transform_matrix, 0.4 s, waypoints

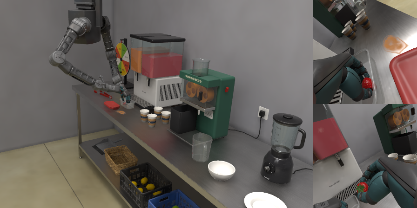R 344 -180 206, 12 85 -52, 99 -7 11, 24, tips 15 27 125, 24 66 125, 6 66 125, -10 40 64. L 338 10 34, 5 9 -99, -87 49 0, 25, tips 15 -26 124, 24 -67 126, 6 -65 125, -10 -41 65. Base. Camera 1067 -2419 941, -17 93 -34, 98 20 5
right matrix: -0.058 0.991 0.118 0.344 0.530 -0.069 0.845 -0.180 0.846 0.111 -0.522 0.206; gripper: 0.024; thumb: 0.015 0.027 0.125; index: 0.024 0.066 0.125; middle: 0.006 0.066 0.125; ring: -0.010 0.040 0.064
left matrix: -0.487 -0.872 0.045 0.338 -0.868 0.489 0.090 0.010 -0.101 0.005 -0.995 0.034; gripper: 0.025; thumb: 0.015 -0.026 0.124; index: 0.024 -0.067 0.126; middle: 0.006 -0.065 0.125; ring: -0.010 -0.041 0.065
base: 0.000 0.000 0.000

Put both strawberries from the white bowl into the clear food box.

right matrix: -0.058 0.991 0.118 0.344 0.530 -0.069 0.845 -0.181 0.846 0.111 -0.521 0.206; gripper: 0.021; thumb: 0.015 0.029 0.124; index: 0.024 0.065 0.125; middle: 0.006 0.065 0.125
left matrix: -0.486 -0.872 0.047 0.338 -0.868 0.489 0.090 0.010 -0.101 0.003 -0.995 0.028; gripper: 0.040; thumb: 0.015 -0.019 0.124; index: 0.024 -0.074 0.126; middle: 0.006 -0.075 0.125; ring: -0.010 -0.041 0.066
